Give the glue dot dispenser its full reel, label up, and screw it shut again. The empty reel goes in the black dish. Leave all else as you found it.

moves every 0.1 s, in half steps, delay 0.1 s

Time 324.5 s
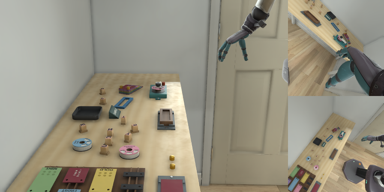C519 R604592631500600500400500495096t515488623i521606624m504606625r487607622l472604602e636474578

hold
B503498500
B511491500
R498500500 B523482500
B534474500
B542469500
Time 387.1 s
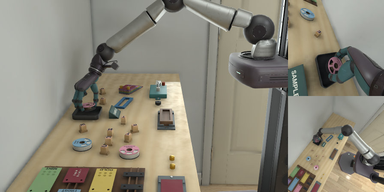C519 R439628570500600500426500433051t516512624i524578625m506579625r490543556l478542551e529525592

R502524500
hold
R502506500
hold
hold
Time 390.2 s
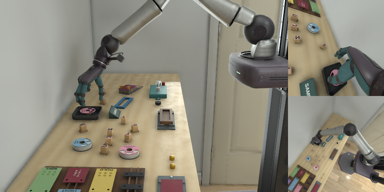C519 R448615553500600500426500433072t515503624i524591625m507590625r490541565l478539560e535507585

R569498378
R569498378
R569498378
R569498378
R571500379
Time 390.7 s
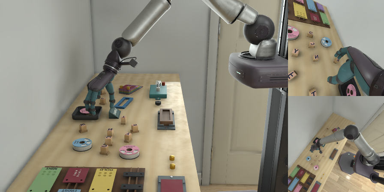C519 R461615529500600500426500433072t515503624i524591625m507590625r490540566l478539560e537500573

R571498379
R571500379
R569498378
R569502380
R567504380
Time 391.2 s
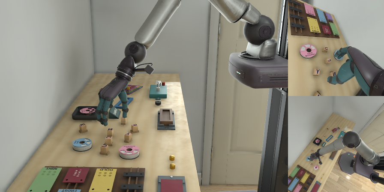C519 R474615505500600500426500433072t515503624i524591625m507590625r490540566l478539560e541496556

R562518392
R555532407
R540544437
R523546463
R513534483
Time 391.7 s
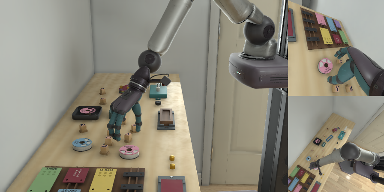C519 R485621485500600501426501433072t515503624i524591625m507590625r490540566l478539560e543499542

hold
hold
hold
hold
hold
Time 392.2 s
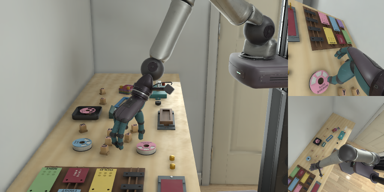C519 R486624484500600500426500433072t515503624i524591625m507590625r490540566l478539560e542501541

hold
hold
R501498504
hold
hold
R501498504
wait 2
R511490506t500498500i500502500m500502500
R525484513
